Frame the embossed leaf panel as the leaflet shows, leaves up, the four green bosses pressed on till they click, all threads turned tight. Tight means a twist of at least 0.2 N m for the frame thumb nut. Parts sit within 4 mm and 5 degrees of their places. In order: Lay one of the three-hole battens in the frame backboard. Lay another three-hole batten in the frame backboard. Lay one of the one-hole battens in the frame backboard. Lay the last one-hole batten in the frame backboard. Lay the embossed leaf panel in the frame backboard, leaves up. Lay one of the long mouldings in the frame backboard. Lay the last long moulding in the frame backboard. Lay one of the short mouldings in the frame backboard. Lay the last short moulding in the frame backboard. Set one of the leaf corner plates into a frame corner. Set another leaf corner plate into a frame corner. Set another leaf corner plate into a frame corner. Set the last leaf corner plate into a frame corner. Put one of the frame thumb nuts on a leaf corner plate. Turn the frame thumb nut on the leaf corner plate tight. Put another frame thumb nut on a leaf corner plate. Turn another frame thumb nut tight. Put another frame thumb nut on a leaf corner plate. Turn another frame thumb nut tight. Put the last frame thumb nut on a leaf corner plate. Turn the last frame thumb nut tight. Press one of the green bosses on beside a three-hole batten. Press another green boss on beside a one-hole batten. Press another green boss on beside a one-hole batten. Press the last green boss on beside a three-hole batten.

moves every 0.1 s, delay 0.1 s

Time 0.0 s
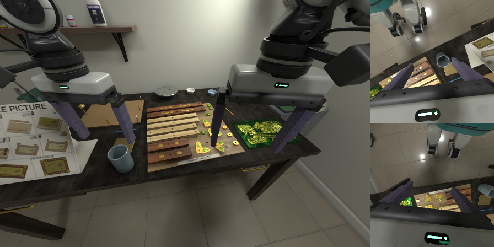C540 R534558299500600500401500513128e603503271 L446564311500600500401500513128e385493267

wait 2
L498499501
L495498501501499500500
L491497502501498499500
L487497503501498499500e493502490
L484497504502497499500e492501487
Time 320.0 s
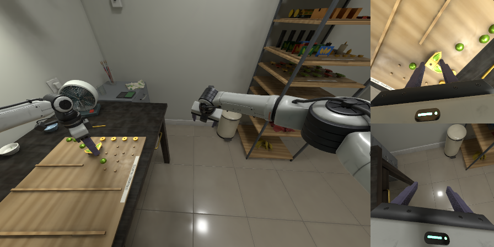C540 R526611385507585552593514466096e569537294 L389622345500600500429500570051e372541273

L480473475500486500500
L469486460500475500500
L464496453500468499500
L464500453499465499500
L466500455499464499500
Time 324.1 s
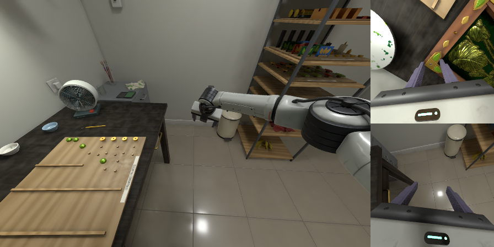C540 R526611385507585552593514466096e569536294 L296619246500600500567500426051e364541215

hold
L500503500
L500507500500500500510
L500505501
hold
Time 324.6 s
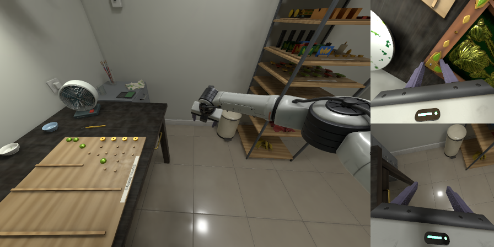C540 R526611385507585552593514466096e569536294 L296620246500600500567500426051e364541215

hold
L500500500
hold
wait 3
L503487503500500500477
L508476509
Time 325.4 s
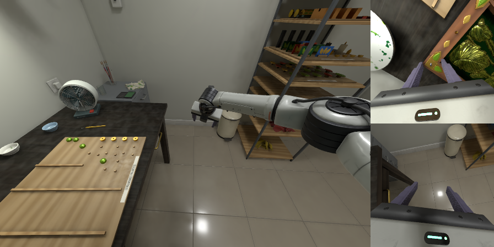C540 R526611385507585552593514466096e569536294 L296618247500600500567500426061e364540215

L520479522
L531488535500501500500
L538495543e500498496
L540499546500501499500e500502503
L541501547
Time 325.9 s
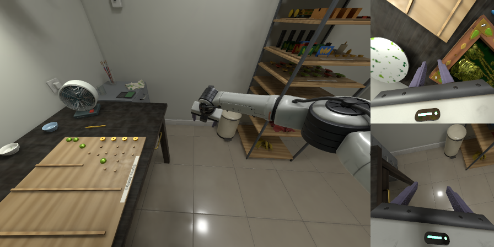C540 R526611385507585552593514466096e569536294 L313612266499600500566501425038e365537211

L541501548500501499500
L541500547500502499500
L541500547501502499500
L541500546501502499500
L541500547
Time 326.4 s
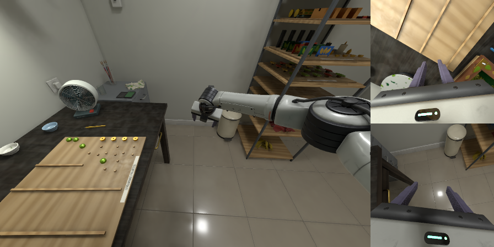C540 R526611385507585552593514466096e569536294 L336612292500600500564500423038e362537222

L541501547500502500500
L541501547500502500500
L541500546
L541500546501502499500
L541500547
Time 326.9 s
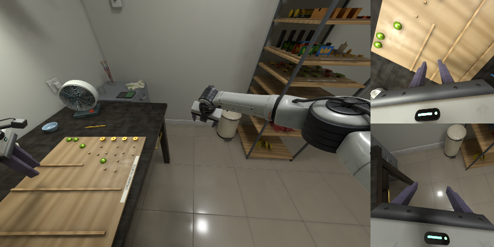C540 R526611385507585552593514466096e569536294 L359612318500600500561500421038e362537244

L541500547500502500500
L541501547e513500548
L541501547501501500500
L540500547501501500500
L540501546501502500500
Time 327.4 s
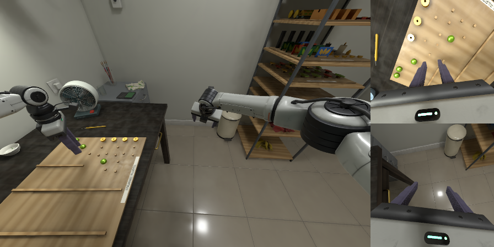C540 R526612385507585552593514466096e569537295 L382613345500600500560500420038e371540271

L540500546e529498546
L537500543501501500500e533497544
L531498536e530499534
L524500527
L512501515
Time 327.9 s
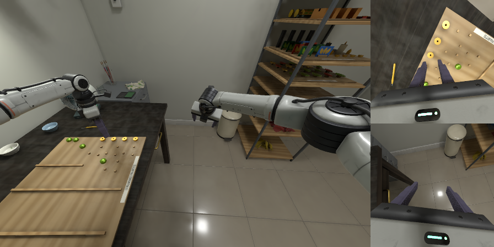C540 R526611385507585552593514466096e569536294 L401613366500600500558500419038e388539292

L503501504
hold
hold
hold
L500512500500502500500
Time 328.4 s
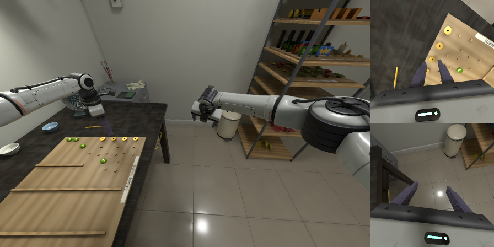C540 R526612385507585552593514466096e569537294 L401613367500600500558500419038e388539293

L500524500500504500500
L500526500500504500500
L499522500500503500500
L499518499
L500515500
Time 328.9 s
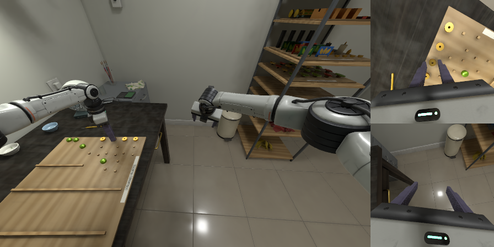C540 R526612385507585552593514466096e569536294 L401625367500600500553500415038e390544293

L500508500
L500502500
L500500500
L500500500500500500462
hold
L500500500
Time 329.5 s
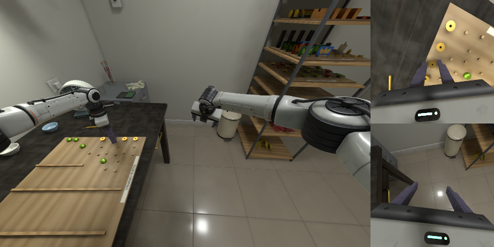C540 R526612385507585552593514466096e569536294 L401627367500600500553500415037e390545294

hold
hold
hold
L500492500
L500482499
L497470497500499500500
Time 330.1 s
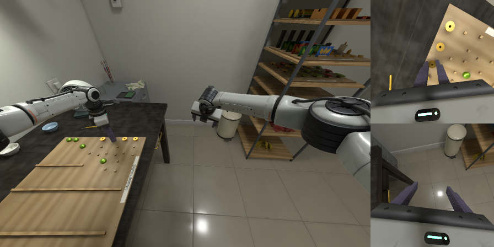C540 R526612385507585552593514466096e569537294 L401623366500600500553500415024e389544293

L492464490500498500500e486481490
L479473475500495500500
L467486459499491500500
L461495452499488499500
L460500451499487499500
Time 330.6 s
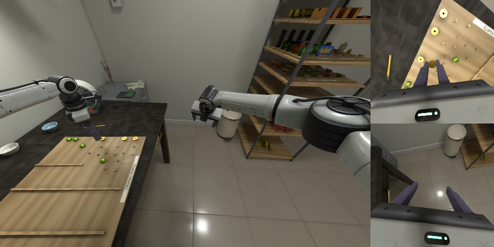C540 R526611385507585552593514466096e569536294 L388611351500600501564501423024e374538276

L460501451499486500500
L460501451499485500500
L460500451499484499500
L460500451499483500500
L461501451499483500500
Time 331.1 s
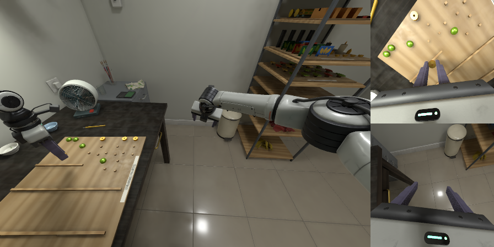C540 R526611385507585552593514466096e569536294 L366611323500600500584500446024e363538248

L461501451500483500500
L460500452500482500500
Re500500501 L460500452499482500500e501501459
L460500451499482500500
L460501451500482500500
